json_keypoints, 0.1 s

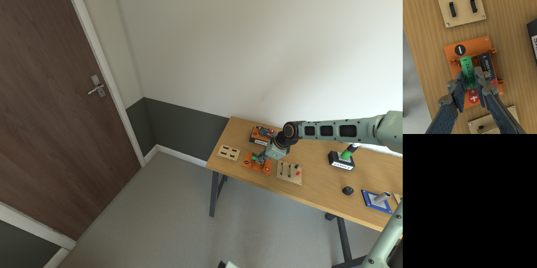R 579 196 76, 19 28 -94, 96 12 23, 18. Base. Camera -9 179 699, 63 40 -67, 53 -85 0
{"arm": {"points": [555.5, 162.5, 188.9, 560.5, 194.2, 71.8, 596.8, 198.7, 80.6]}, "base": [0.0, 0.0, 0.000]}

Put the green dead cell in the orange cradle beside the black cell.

{"arm": {"points": [555.5, 159.8, 189.1, 562.8, 191.3, 72.4, 593.3, 196.2, 80.0]}}
